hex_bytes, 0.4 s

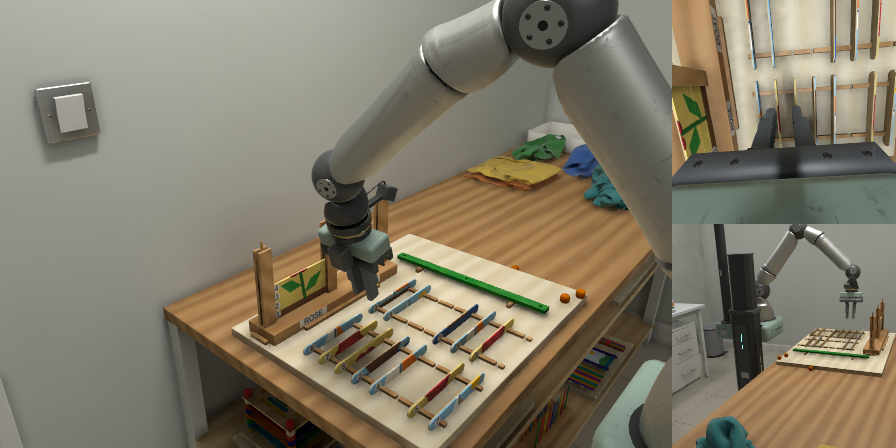R 40 465 786, 18 96 20, 73 0 -68, 20. Base. Camera 593, -1 40 92, 100 2 0

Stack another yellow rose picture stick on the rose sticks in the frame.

78DC309327F780480AD1E800800800
